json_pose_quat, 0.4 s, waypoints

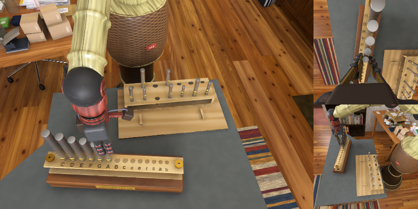R 686 -445 231, 0 0 -100, -93 37 0, 18. Camera 1012 -478 860, -49 32 -81, 52 85 2
{"arm": {"position": [0.686, -0.445, 0.231], "rotation": [0.001, 0.560, -0.829, 0.000], "gripper": 0.018}}

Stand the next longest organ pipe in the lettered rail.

{"arm": {"gripper": 0.032}}
